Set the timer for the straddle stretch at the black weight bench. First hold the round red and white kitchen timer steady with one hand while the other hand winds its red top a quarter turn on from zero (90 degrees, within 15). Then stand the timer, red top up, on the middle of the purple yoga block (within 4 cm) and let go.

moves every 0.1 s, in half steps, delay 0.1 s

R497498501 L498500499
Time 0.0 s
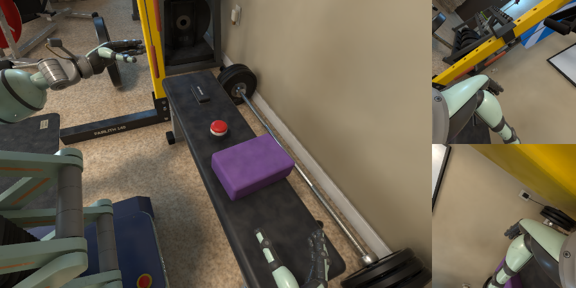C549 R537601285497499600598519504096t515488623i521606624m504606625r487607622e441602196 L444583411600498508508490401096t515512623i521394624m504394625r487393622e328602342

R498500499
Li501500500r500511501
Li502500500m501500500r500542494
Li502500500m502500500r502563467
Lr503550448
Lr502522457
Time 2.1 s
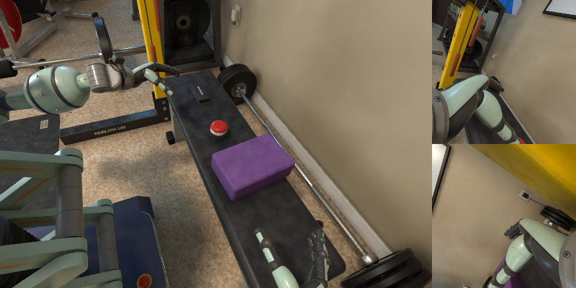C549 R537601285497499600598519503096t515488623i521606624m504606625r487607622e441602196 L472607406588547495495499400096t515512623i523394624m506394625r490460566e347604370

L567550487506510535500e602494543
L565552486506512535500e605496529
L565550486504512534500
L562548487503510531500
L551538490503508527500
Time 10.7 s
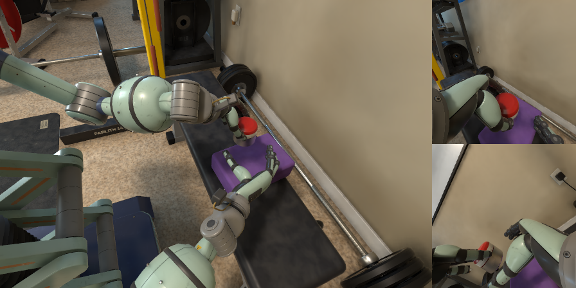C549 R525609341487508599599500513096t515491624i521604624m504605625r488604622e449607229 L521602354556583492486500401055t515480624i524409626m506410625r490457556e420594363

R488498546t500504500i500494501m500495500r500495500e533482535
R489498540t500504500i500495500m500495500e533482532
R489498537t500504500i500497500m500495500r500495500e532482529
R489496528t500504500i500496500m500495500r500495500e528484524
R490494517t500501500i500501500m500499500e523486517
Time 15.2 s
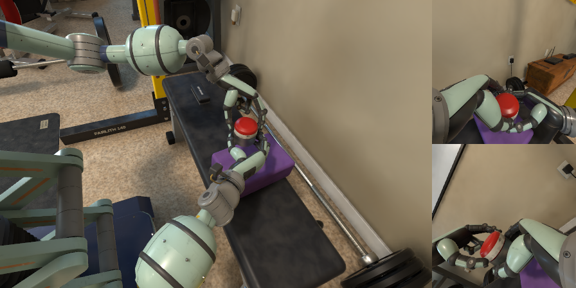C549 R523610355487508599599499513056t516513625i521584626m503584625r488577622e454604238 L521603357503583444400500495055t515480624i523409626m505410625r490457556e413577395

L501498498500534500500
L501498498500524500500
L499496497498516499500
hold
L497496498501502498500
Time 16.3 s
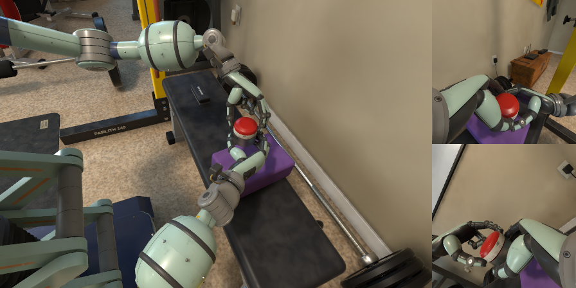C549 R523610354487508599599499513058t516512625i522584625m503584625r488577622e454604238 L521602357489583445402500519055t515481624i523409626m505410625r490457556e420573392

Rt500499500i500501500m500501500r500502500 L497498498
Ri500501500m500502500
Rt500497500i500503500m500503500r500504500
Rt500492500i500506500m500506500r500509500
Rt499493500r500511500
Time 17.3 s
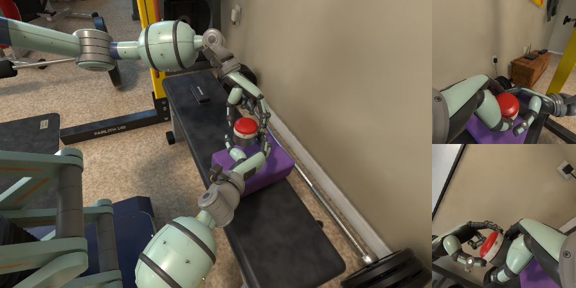C549 R523610353487509599599499513076t515502625i521592626m504592625r488592622e454604238 L521602357490583445402500519055t515480624i523409625m506410625r490457556e420573392

R497488455t500498500i500502500m500502500r500502500 L498498499
R500488443t500495500i500505500m500505500r500505500 L503502502500494500500
R500488434t500496500i500504500m500504500r500504500 L511506504500488500500
R502486430e554460420 L524514506500478500500
R504486436502498501500e585430412 L532522509500470500500
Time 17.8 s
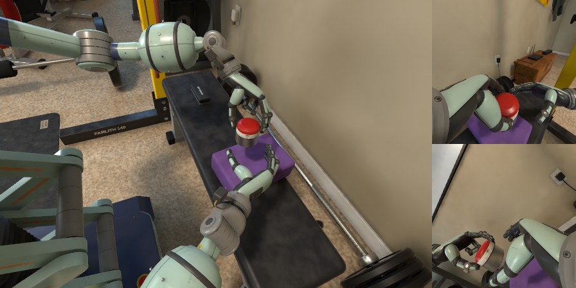C549 R526609338487509599599500513088t515495625i521599626m504598625r487598622e455603224 L524604358493583444401500512055t515480624i523409625m506410625r490457556e420573392

R504490452e594414429 L534530510500466500500t503482496
R503496465499500502500e581420458 L532534509500462500500
R498494483e553448486 L527538506500462500500
Re528478507 L521538503500466500500
L513530501500474500500
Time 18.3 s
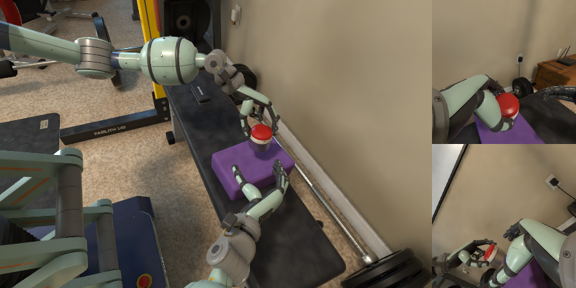C549 R529609328487508599599500513089t515495625i521599626m504599625r487599622e471588206 L534613360511583445402499479055t515480624i523409625m506410625r490457556e421576388

L505518498501484498500
L501506498
L497500498500498500500
hold
hold
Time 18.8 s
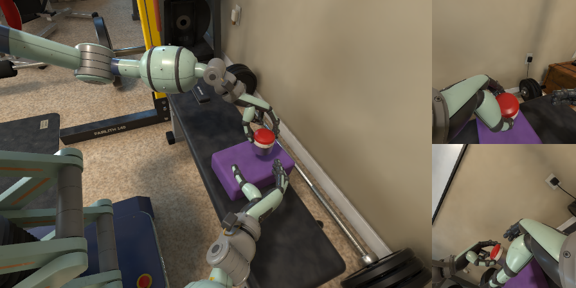C549 R529608328486508599599500514089t515495625i521599626m504599625r487599622e471588206 L536617360517583446405500469055t516480624i523409625m506410625r490457556e420579386

hold
hold
R492496502
R494496503
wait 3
L495506497
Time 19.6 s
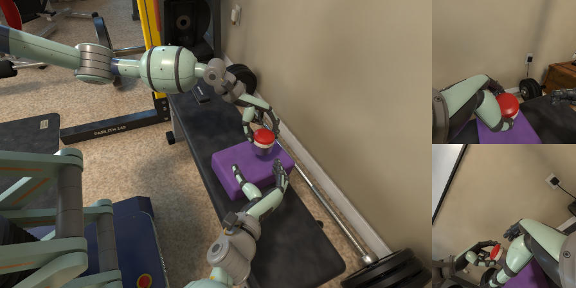C549 R529609328486508599599500514089t515495625i521599626m504599625r487599622e471588207 L536617361517583446405500469055t516480624i523409625m506410625r490457556e420579386

L492514498
L489526499
L489534499
L490534497
L492528498
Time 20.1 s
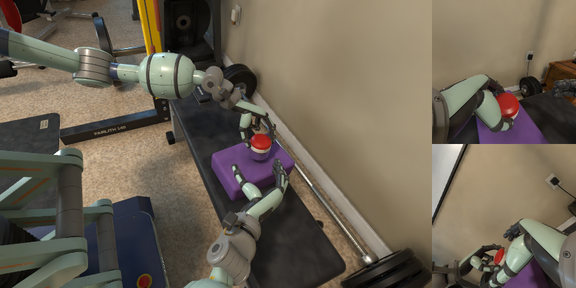C549 R529609328486508599599500514089t515495625i521599626m504599625r487599622e471588207 L534624360517583446405500469055t516480624i523409625m506410625r490457556e419581385

L494516499
L495506497
L497502498
hold
L496498500
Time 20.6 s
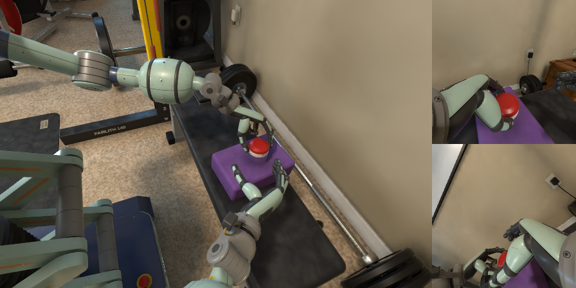C549 R529609328486508599599500514089t515495625i521599626m504599625r487599622e471588207 L534627360517583446405500469055t516480624i523409625m506410625r490457556e418583384

hold
Lt500486497i500508500m500506499
Lt500495499i500503500m500502500
Lt500501500i500499500m500499500
hold
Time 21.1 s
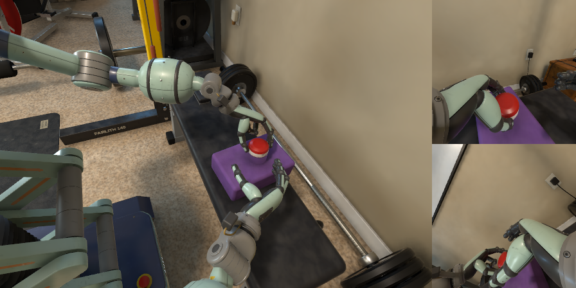C549 R529609328486508599599500514089t515495625i521599626m504599625r487599622e471588207 L534627360517583446405500469057t515481624i524409625m506410625r490457556e418583384

Lt501500500i500499500m500499500
Lt501500500i500499500m500499500
Lt500503500i500497500m500497500
Lt500509500i500495500m500495500r500501503
Lt500512500m500496500r500502506
Lt500511500i500499500m500499500r500503507
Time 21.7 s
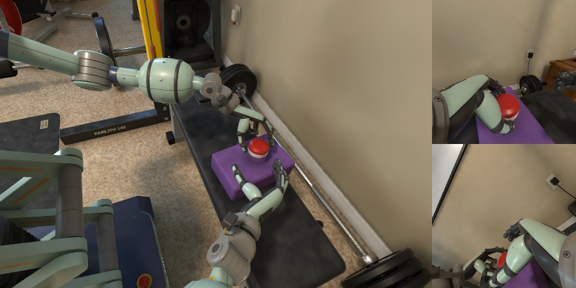C549 R529609328486508599599500514089t515495625i521599626m504599625r487599622e471588207 L534627360517583446405500469069t516488624i524403625m506405625r490458557e418583384

Lt499507500r500501506
L495492502t499506500i500499500m501499500r500500504
L494482506i500498500r500500503
L490466513t500505500i500496500m500496500e514480508
L486454517i500498500m500498500
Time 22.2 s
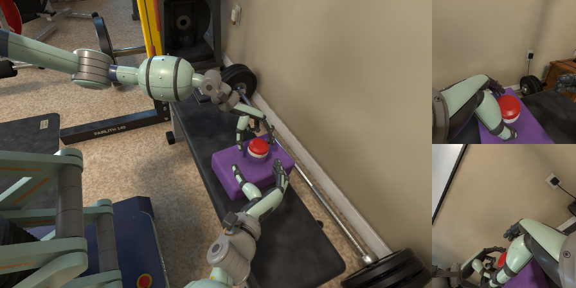C549 R529609328486508599599500514089t515495625i521599626m504599625r487599622e471588207 L533625362517583446405500469082t515499624i524401625m507403625r490460566e418582385

L477442517t500505500i500496500m500496500
L466434511t500504500i500498500m500498500
L456428505i499500500m500499500
L450428500i500503500m500501500
L460444498i500503500
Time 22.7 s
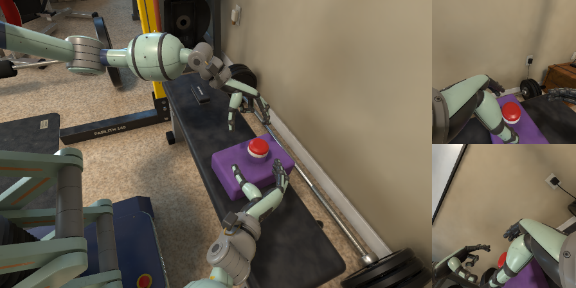C549 R529609328486508599599500514089t515495625i521599626m504599625r487599622e471587207 L525607365518583447405500469091t515505624i523398625m506400625r490460566e412578394

L473466499i500502500m500501500
R493496501 L487484499
hold
hold
hold
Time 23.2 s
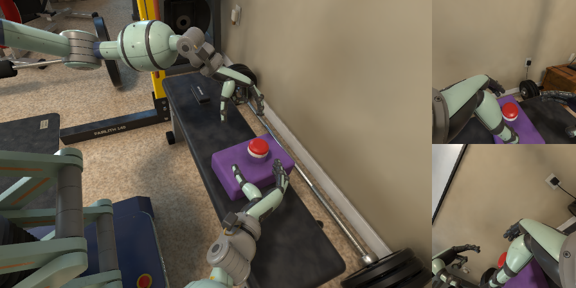C549 R529609328486508599599500514089t515495625i521599626m504599625r487599622e471587207 L521600365517583446405500469090t515506624i524401625m506401625r490460566e408576398

L497500498
hold
hold
hold
hold
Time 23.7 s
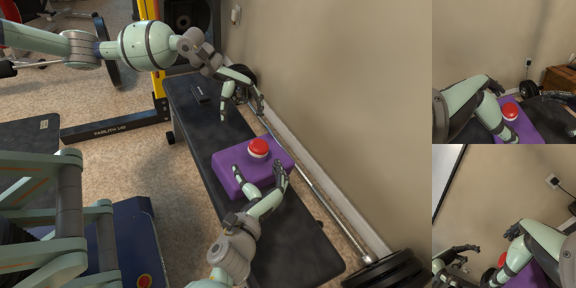C549 R529609328486508599599500514089t515495625i521599626m504599625r487599622e471587207 L521600365517583446405500469090t515506624i524401625m506401625r490460566e408577398

hold
hold
hold
hold
hold
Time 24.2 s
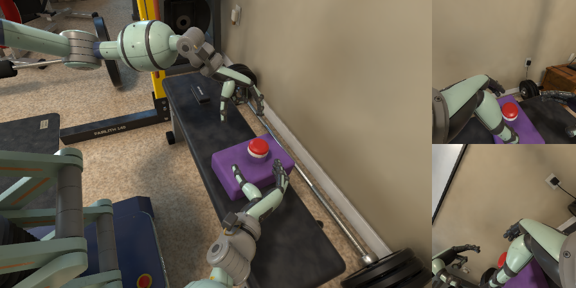C549 R529609328486508599599500514089t515495625i521599626m504599625r487599622e471587207 L521600365517583446405500469090t515506624i524401625m506401625r490460566e408577398

done
